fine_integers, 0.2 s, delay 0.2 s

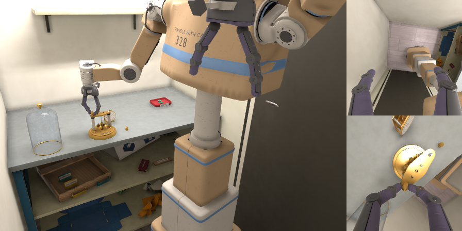R 222 -587 937, 0 0 -100, -53 85 0, 11, tips 0 -13 146, 0 15 146. L 332 307 1368, 0 0 -100, 0 -100 0, 126, tips 0 75 146, 0 -74 147. Base. Camera 705 601 1507, -60 -68 -43, -76 65 4
22244,-58708,93651,-8621,30202,73,1145,0,-1342,14575,0,1462,14604,33206,30743,136835,-31412,-3,35,12610,0,7455,14602,0,-7401,14657,0,0,0

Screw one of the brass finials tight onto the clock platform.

22293,-58699,93691,-8190,30318,76,1875,0,-1759,14602,0,1902,14646,33181,30724,136830,-31413,-3,18,12610,0,7455,14602,0,-7401,14657,7,-5,3
